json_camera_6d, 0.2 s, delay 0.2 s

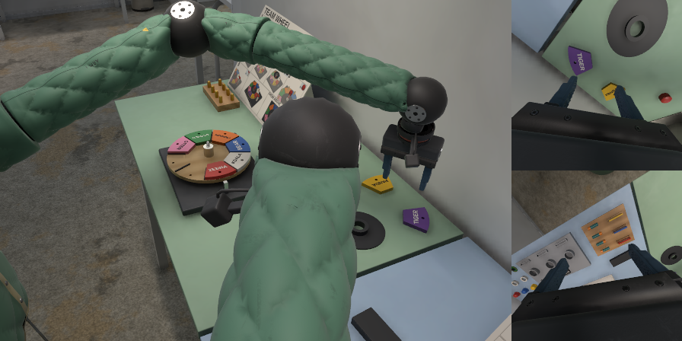R 47 147 503, 1 80 60, -15 -59 79, 110. L 326 17 963, 9 70 71, -86 -31 41, 69. Base. Camera 706, -1 -80 -60
{"right": {"position": [0.047, 0.147, 0.503], "rotation": [-0.988, 0.097, -0.119, -0.154, -0.593, 0.790], "gripper": 0.110}, "left": {"position": [0.326, 0.017, 0.963], "rotation": [-0.506, 0.645, -0.573, -0.858, -0.308, 0.411], "gripper": 0.069}, "base": [0.000, 0.000, 0.000]}

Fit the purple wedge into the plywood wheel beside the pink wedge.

{"right": {"position": [0.048, 0.147, 0.503], "rotation": [-0.988, 0.097, -0.119, -0.154, -0.593, 0.790], "gripper": 0.110}, "left": {"position": [0.376, 0.075, 0.983], "rotation": [-0.224, 0.733, -0.642, -0.973, -0.132, 0.189], "gripper": 0.069}, "base": [0.000, 0.000, 0.000]}
